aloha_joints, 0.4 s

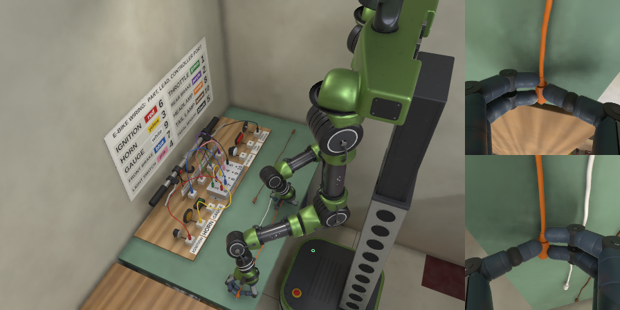R joints -51 2 78 15 -110 60, 289 7 2, 17 -31 -94, 98 1 18, 3, tips 0 -9 126, 12 11 130, -12 11 131. L joints 38 -11 91 -30 -94 -30, 286 473 1, 19 31 -93, -98 3 -18, 3, tips 0 9 126, 12 -11 130, -12 -12 131. Torso joints 766. Base. Camera -56 1001 1390, 35 -60 -72, -90 -44 -7
[0.657, -0.197, 1.590, -0.529, -1.648, -0.522, 0.02, 0.000, 0.009, 0.126, 0.012, -0.011, 0.130, -0.012, -0.012, 0.131, -0.890, 0.031, 1.360, 0.256, -1.922, 1.041, 0.02, 0.000, -0.009, 0.126, 0.012, 0.011, 0.130, -0.012, 0.011, 0.131, 0.766, 0.000, 0.000, 0.000]

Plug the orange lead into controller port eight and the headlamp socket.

[0.538, -0.298, 1.841, -0.207, -1.863, -0.240, 0.00, 0.000, -0.001, 0.120, 0.012, 0.000, 0.124, -0.012, 0.000, 0.124, -0.768, -0.160, 1.761, 0.295, -1.878, 1.112, 0.00, 0.000, 0.002, 0.120, 0.012, 0.000, 0.124, -0.012, -0.002, 0.124, 0.766, 0.000, 0.000, 0.000]
